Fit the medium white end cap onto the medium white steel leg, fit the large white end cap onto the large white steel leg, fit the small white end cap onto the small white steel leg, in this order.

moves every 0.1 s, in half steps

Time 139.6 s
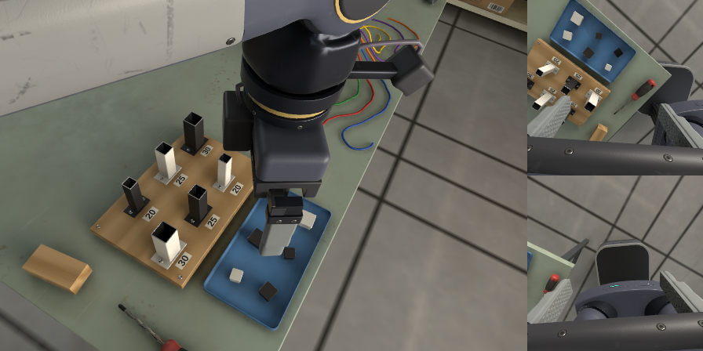C554 R536569202500600500509500400110e497524136 L508576299500600500509500400110e441521258

R497498497 L497498499500500500460
L500508504500490500460
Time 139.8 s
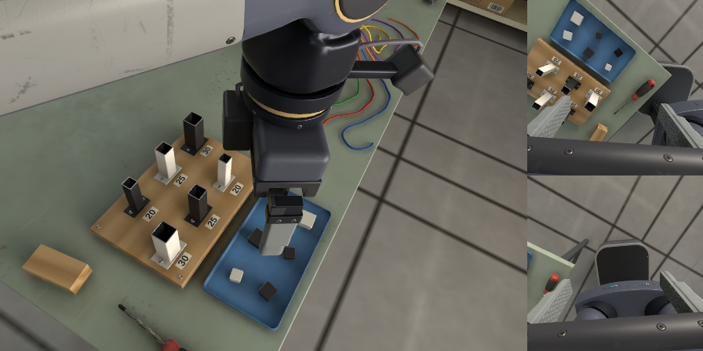C554 R536569202500600500509500400110e497524135 L508576299500600500509500400110e441521258

L504526516500474500460
L510546526500464500500
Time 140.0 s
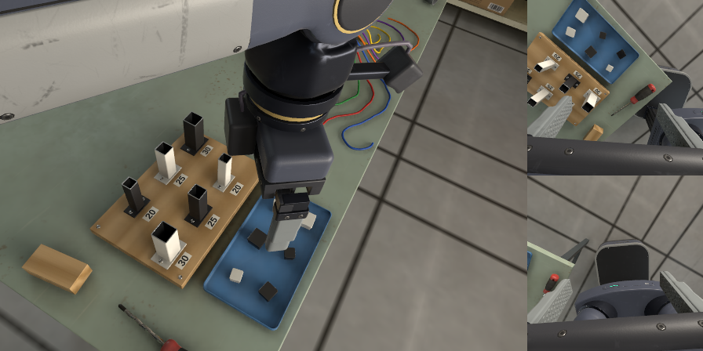C554 R536569202500600500509500400110e497524135 L509580301500600500521500402099e442521259

L513556534500462500460
L514562537502460499460
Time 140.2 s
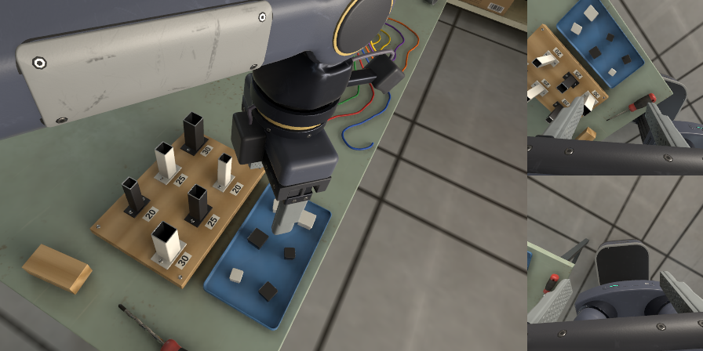C554 R536569202500600500509500400110e497524135 L511586305500600500534500406070e446521260

L514568542502460499472
L516572543502460499500
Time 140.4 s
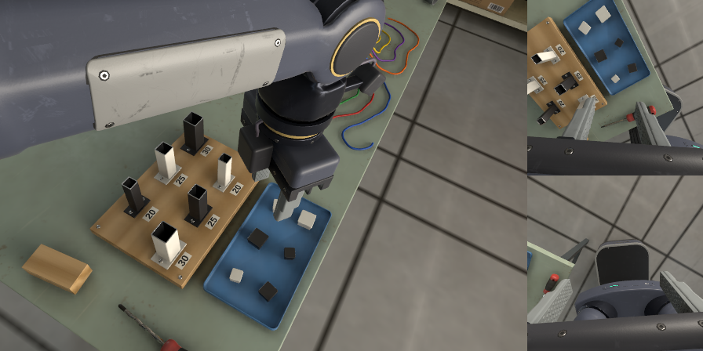C554 R536569202500600500509500400110e497524135 L512592309500600500544500410050e450521263

L517572545499462498500
L516572543499462498500
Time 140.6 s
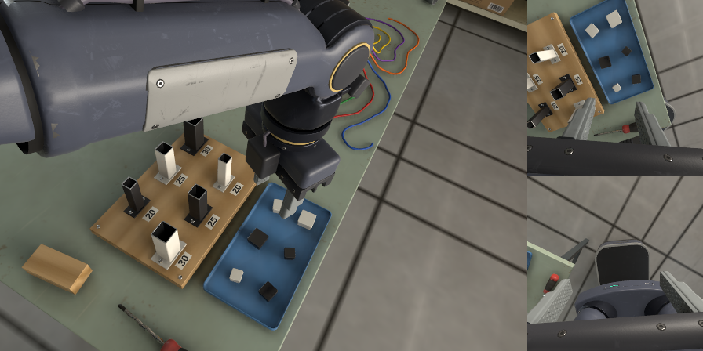C554 R536569202500600500509500400110e497524135 L514601315500600499559499419049e455522266

L515576546502460499500
L517576545502460499500
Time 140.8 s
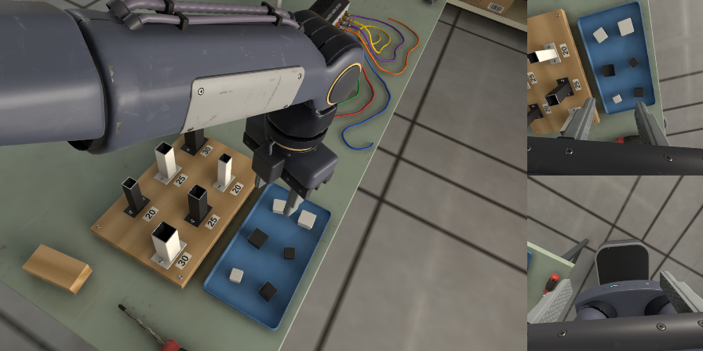C554 R536569202500600500509500400110e497524135 L516610320500600500570500429049e460524269

R499500498 L518576547502462499500
L517576545502462499500
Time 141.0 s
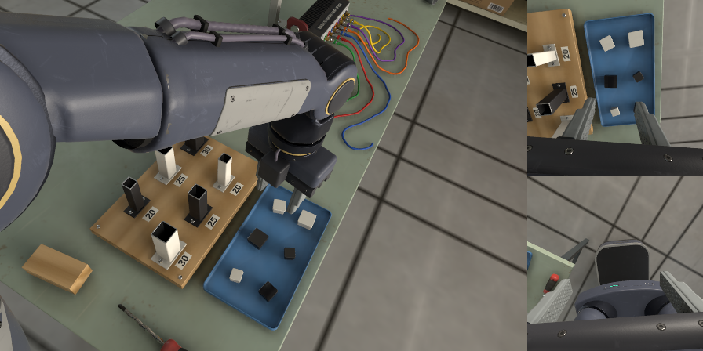C554 R536569202500600500509500400110e497524135 L518616323500600500577500437049e466526273

L518578547502460499500
L517578545502460499500
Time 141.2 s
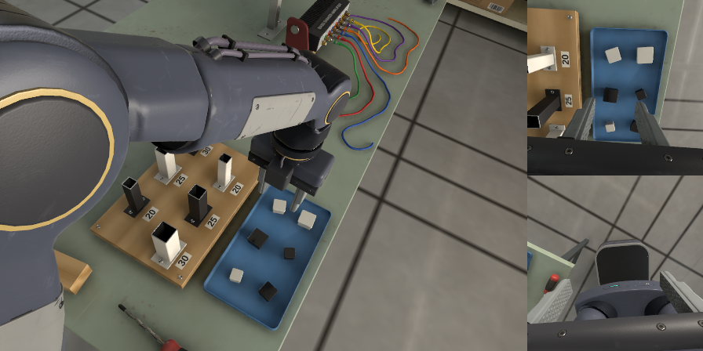C554 R536569202500600500509500400110e497524135 L520624329500600500586500449049e472530278

L516576543502462499500
R497498497 L516574541499462498500
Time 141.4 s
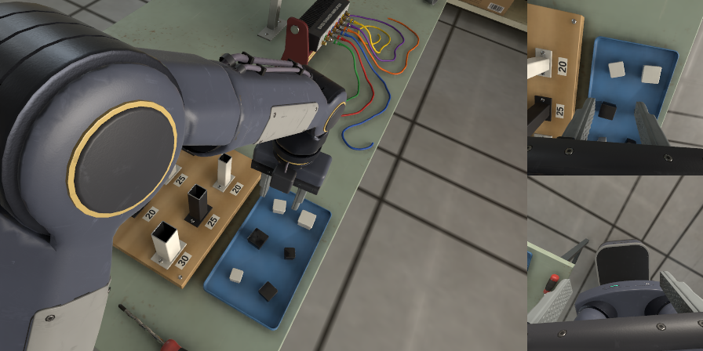C554 R536569202500600500509500400110e497524135 L522635334500600500593500464049e478534282

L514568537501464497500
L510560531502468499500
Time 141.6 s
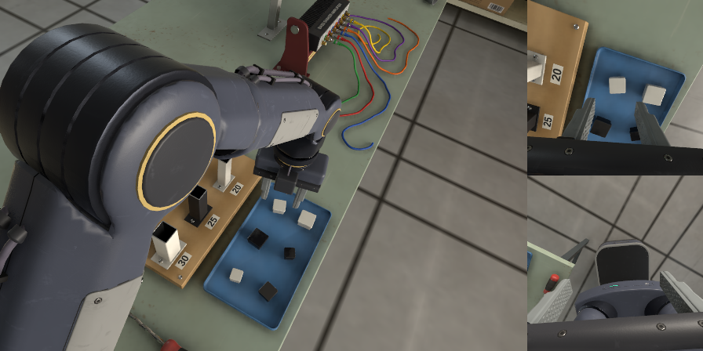C554 R536569202500600500509500400110e497524135 L524642338500600500597500477049e482539286

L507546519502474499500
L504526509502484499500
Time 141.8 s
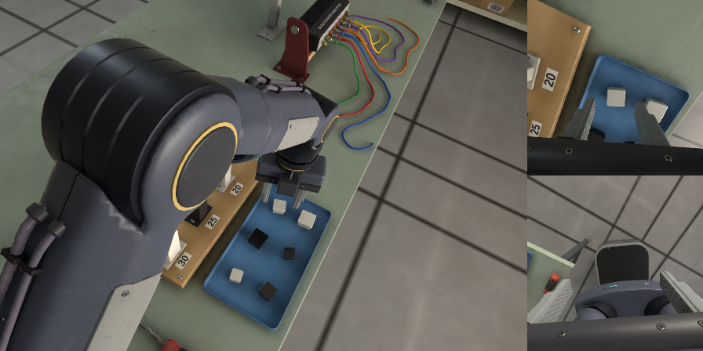C554 R536569202500600500509500400110e497524135 L524646340500600500599500485049e485543288

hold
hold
